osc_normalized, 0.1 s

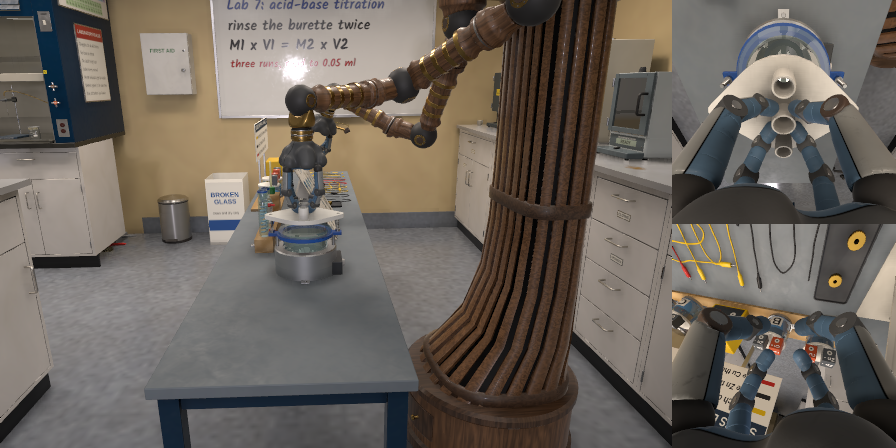R 571 -696 233, 31 -29 -91, 73 69 3, 49, tips 0 -37 178, 32 0 178, 0 32 178, -32 0 178. L 655 159 201, 0 0 -100, -76 -65 0, 25, tips 0 21 179, 22 0 178, 0 -23 178, -22 0 178. Base. Camera 707 1437 522, -11 -95 -28, -99 11 -1

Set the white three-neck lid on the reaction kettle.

[0.000, 0.000, 0.000, 0.000, 0.000, 0.000, 0.51, 0.000, 0.000, 0.000, 0.000, 0.000, 0.000, 0.000, 0.000, 0.000, 0.000, 0.000, 0.000, 0.003, 0.000, -0.002, 0.000, 0.000, 0.000, 0.90, 0.000, 0.000, 0.000, 0.000, 0.000, 0.000, 0.000, 0.000, 0.000, 0.000, 0.000, 0.000, 0.000, 0.000, 0.000]
